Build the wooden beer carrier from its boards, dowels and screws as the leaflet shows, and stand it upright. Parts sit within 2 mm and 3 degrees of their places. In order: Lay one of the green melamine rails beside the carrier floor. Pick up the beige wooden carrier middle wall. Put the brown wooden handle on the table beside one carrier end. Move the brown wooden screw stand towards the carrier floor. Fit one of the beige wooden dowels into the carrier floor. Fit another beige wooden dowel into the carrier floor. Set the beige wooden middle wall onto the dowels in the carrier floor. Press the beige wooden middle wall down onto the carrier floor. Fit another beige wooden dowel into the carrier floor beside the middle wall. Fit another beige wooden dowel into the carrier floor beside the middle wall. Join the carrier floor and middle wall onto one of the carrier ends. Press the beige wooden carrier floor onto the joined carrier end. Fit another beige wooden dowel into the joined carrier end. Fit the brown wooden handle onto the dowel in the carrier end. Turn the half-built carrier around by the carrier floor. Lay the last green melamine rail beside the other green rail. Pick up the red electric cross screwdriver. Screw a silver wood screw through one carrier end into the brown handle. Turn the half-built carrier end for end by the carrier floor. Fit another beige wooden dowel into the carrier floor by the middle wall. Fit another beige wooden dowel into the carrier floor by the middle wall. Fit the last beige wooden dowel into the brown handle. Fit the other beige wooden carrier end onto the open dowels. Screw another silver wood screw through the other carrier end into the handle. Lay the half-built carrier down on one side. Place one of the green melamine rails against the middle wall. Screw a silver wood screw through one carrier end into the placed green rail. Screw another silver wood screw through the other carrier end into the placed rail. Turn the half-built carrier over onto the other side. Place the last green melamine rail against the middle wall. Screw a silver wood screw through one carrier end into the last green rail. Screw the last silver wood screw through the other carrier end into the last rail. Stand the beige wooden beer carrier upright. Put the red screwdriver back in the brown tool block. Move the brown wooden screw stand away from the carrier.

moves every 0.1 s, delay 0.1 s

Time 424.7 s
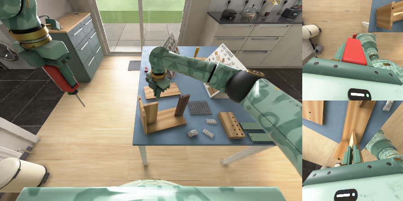C551 R502612350500600499568499426006e557554307 L430566321498600500597502477042e378517272 E500550

R451496508502509500500
R468510505502505500500
R485520502501502501500
R498517501
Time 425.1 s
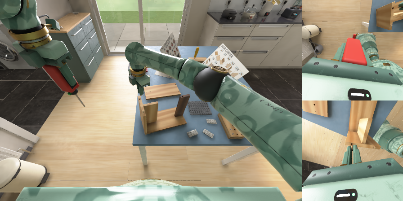C551 R485613353500600500559500419006e539554304 L430566321498600500597502477042e378517273 E500550

hold
hold
hold
R500502498499500501500
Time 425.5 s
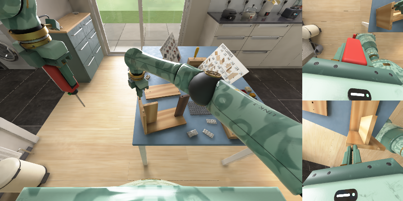C551 R485616353499600500559500419006e538555304 L430566321498600500597502477042e378517272 E500550

R500504497499500502500
R500505498
R500505499
R499505499
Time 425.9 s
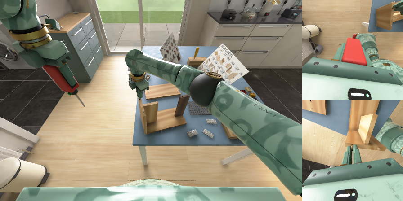C551 R485618352497600499559501419006e539556303 L430566321498600500597502477042e378517272 E500550

R500505499
hold
hold
hold
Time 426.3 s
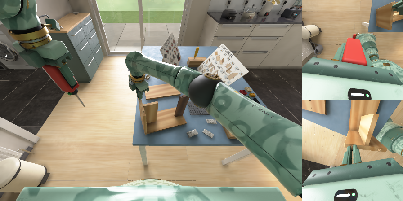C551 R484619352498600499559501419006e538557303 L430566321498600500597502477042e378517273 E500550

hold
R500502499499501501510
hold
R500501500500500500500
hold
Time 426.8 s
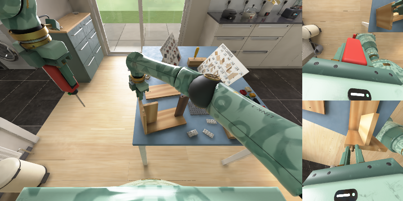C551 R484620352497600498558500419016e538557303 L430566321498600500597502477042e378517272 E500550

R501494499
R501485499
R501484500
R500491500
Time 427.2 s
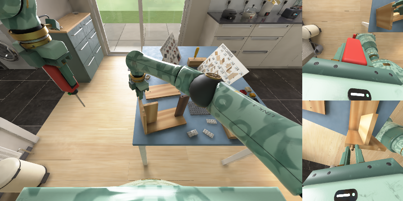C551 R485616352497600499559501419016e540555304 L430566321498600500597502477042e378517272 E500550

R500497499
hold
hold
R500500499500500500484
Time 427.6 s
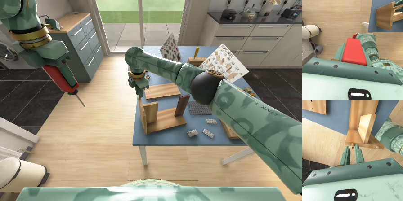C551 R485615352497600499559501419016e540555304 L430566321498600500597502477042e378517272 E500550

hold
hold
hold
hold
hold
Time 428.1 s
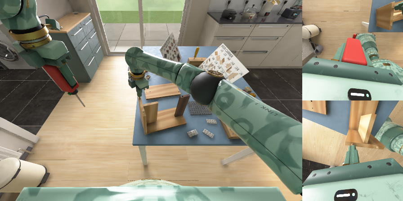C551 R484615352497600499559500419000e539555304 L430566321498600500597502477042e378517273 E500550

R500504500
R500511500
R500515499
R501518499
R501520499
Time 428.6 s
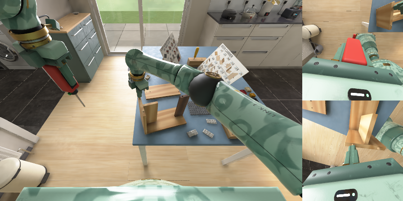C551 R484617353497600499559501419000e538556304 L430566321498600500597502477042e378517273 E500550

R501522499
R501522499
hold
hold
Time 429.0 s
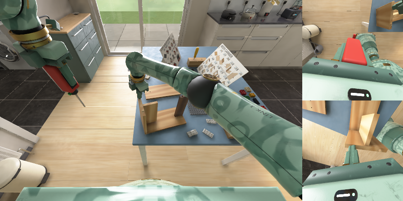C550 R484620354497600500559502419000e537557304 L430566322498600500597502477042e378517273 E500550

R502518498
hold
hold
R501506498
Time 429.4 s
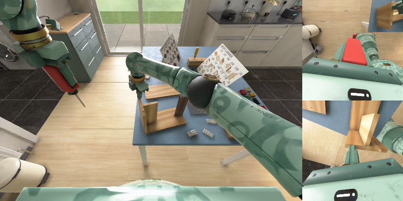C550 R484620354497600500559502419000e537557304 L430566321498600500597502477042e378517273 E500550

R503494498
R511482497
R523475496
R539487494500499500500
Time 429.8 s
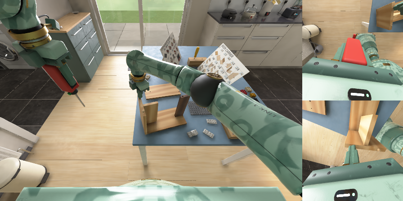C551 R486616352498600499559501419000e542556304 L430566321499600500597501477042e378517272 E500550

R550504494499498500500
R555513494499498500500
R556513494499498500500
R556513493
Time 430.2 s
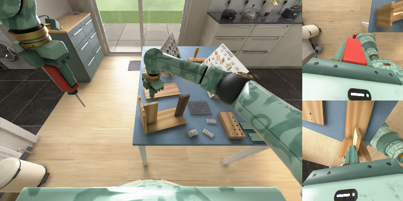C551 R504616350497600499560501420000e563558306 L430565321498600500597502477042e378517272 E500550

R556513492500498499500
R555513493
R556513494499498499500
R555514493499498499500
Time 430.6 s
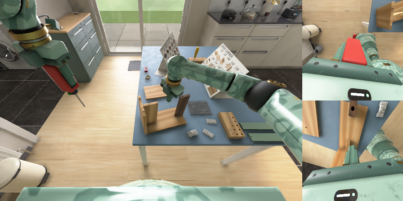C551 R527621348498600500562501422000e585562302 L430565321498600500597502477042e378517273 E500550

R555513493
R555513493500499500500
R555512494500498500500
R554513493500498499500
